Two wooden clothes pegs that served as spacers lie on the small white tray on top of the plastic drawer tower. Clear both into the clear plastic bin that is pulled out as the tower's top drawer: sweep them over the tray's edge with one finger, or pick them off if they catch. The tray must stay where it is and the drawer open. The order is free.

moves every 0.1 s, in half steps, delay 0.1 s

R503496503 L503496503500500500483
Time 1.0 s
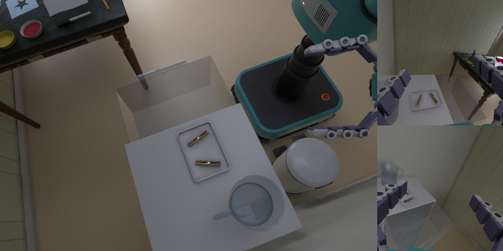C568 R505586394457507410410485542116e591507470 L543587298400507499496457590116e627512362

L497504505500500497500
L486518509502498493465
L467542514504494486500
R500498503 L445570522505492478472
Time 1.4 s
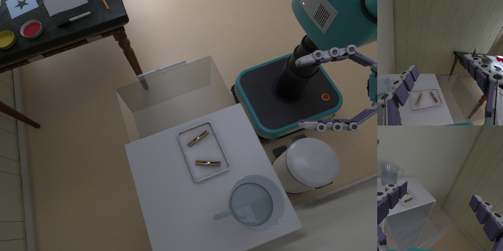C568 R505586394457507410410485542116e591507470 L540591299401511498493456589078e626512361

L431594526506490469500
L421608530505490462476
L418614532502488459500
L415616532500488456477
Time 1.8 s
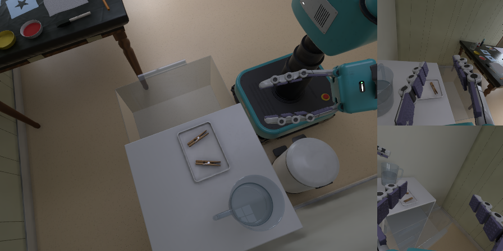C568 R505586394457507410410485542116e591507470 L528608303405530493480456587043e619514359

L415618535496490454500
L415618532491492452500
L416620531486492452500
L420620525480494451500
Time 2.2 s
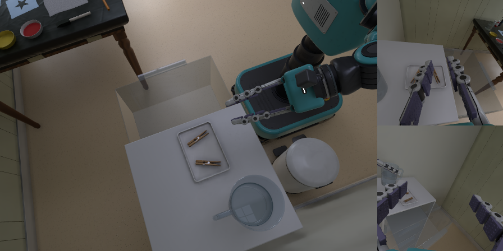C568 R505586394457507410411485542116e591507470 L514628307415552487466467588029e607518357

L426620520477494454500
L431618514474496454500
L443608506474496459500
L453594500476498465500
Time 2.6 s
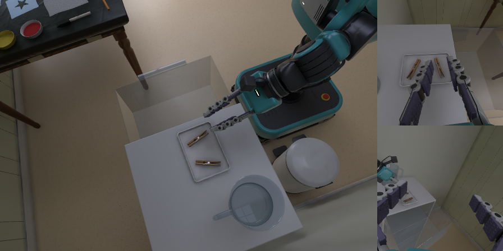C568 R505586394457507410411485542116e592507470 L504644309428566479459485590029e593525357

L468574496478498474500
L478554495483500480500
L489532496
L494516499
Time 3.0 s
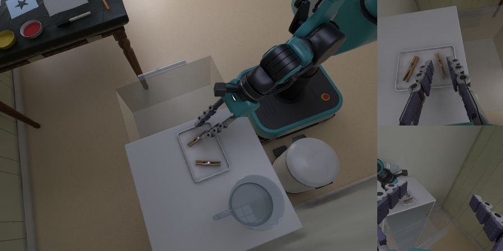C568 R505586394457507410410485542116e592507470 L500655308437572471458499591029e584531356

L500504500497500497500
hold
hold
hold
hold
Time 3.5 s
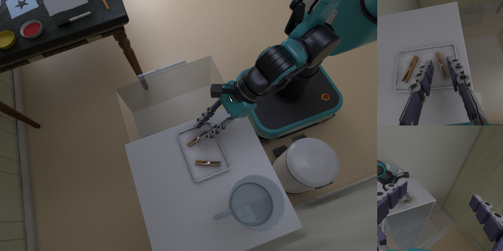C568 R505586394457507410410485542116e591507470 L499656308437572471458500591029e583532356

hold
hold
L503494503
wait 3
L500498500500500500505
L497504497500502500500
L494512492500504500500
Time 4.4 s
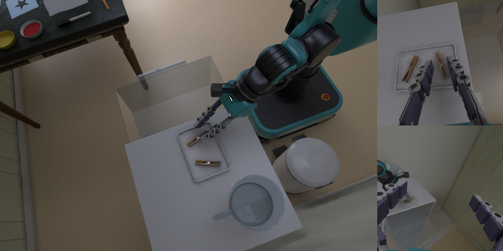C568 R505586394457507410410485542116e591507470 L500656308437572471458500591029e583532356

L488522489500506500500
L484530487500506500500
L483532488500506500500
L485530492
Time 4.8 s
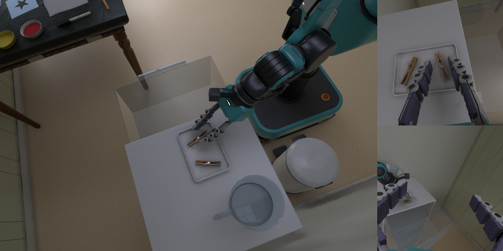C568 R505586394457507410410485542116e591507470 L497660306437572473461500592034e581536353

L489522496
L493514498
L497506500
hold
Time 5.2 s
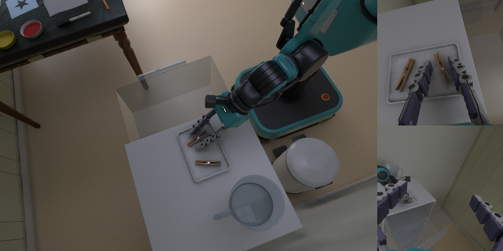C568 R505586394457507410410485542116e591507470 L496663306436572473462500592034e579539352

hold
L501498502500500500466
hold
hold
hold
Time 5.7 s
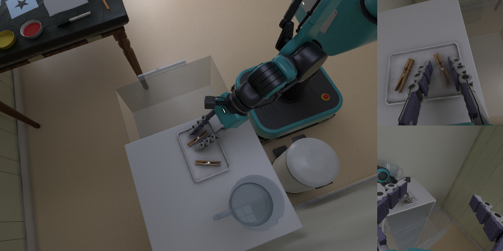C568 R505586394457507410410485542116e591507470 L495664306436572473462500592023e578540352

hold
hold
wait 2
L500482503
L497466505
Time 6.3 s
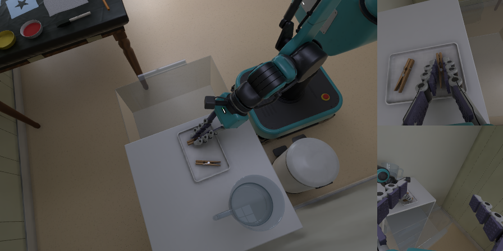C568 R505586394457507410410485542116e591507470 L495664306436572473462500592011e579539352

L487440519502504496500
L474424537504506492500
L452432564507514484500
L432454590508520475500
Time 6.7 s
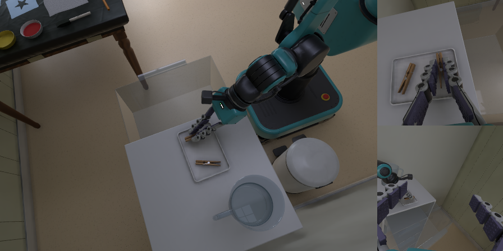C568 R505586394457507410410485542116e591507470 L493656309438575476463500593011e583532357

L416486609510524468500
L412516616510526465500
L416550609509526467500
L426580596507522471500
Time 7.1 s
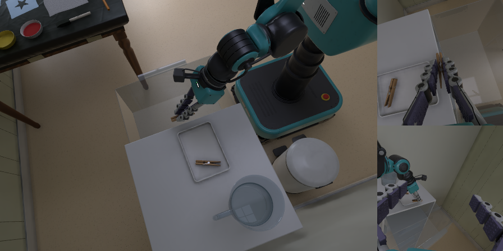C568 R505586394457507410410485542116e591507470 L480654324449585487475500597011e577534364

L440608578506518476500
L453626563506514482500
L466638549503510487500
L474644537502506490500
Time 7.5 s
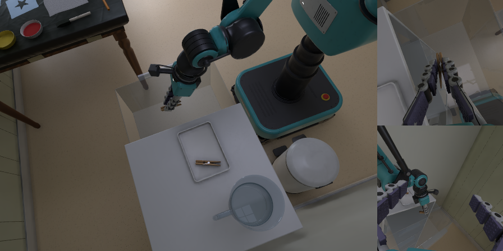C568 R505586394457507410410485542116e592507470 L471671336460591494484500599011e564548366

L482648528501504494500
L487646522
L491636518
L495620512
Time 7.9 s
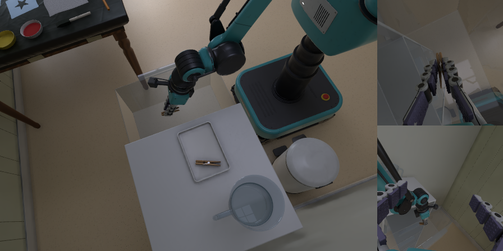C568 R505586394457507410410485542116e592507470 L467697341462592495487500599011e555567365

L496592508
L499564506
L500536503
hold
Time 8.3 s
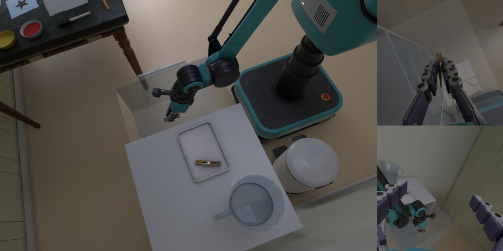C568 R505586394457507410410485542116e592507470 L466710342462592495487500599011e552579365

L501504502
L501498502
hold
hold
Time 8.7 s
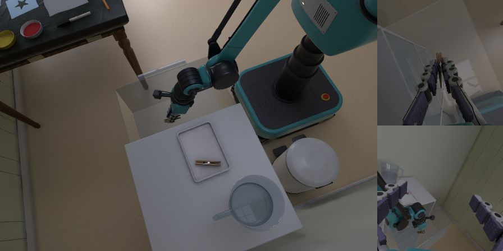C568 R505586394457507410410485542116e592507470 L466711342462593495487500599011e552579365

L501496502500500500523
hold
hold
hold
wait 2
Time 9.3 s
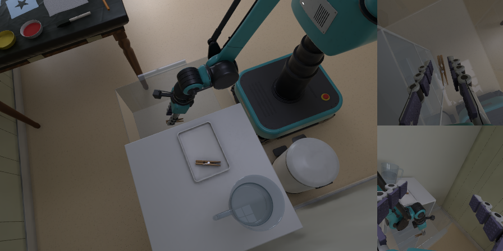C568 R505586394457507410410485542116e592507470 L466711343462593495487500599034e552579365

hold
hold
L503480497500500500495
L505458496500500503500
L506422492499500506500
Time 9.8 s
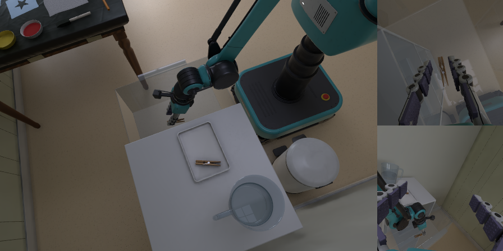C568 R505586394457507410410485542116e592507470 L466710342462593495487500599034e553578365

L509390489499500508500
L511366485499500508500
L514354483499498508500
L519350479499498511500
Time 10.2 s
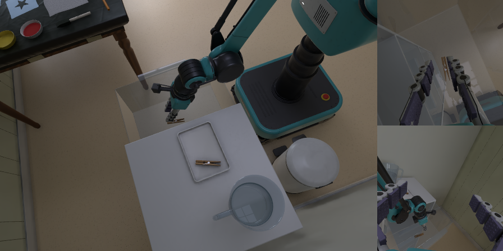C568 R505586394457507410410485542116e591507470 L468691340459591495487500599029e558562365

L525350471497498513500
L533354459497498515500
L545362444497498518500
L558378428497498521500
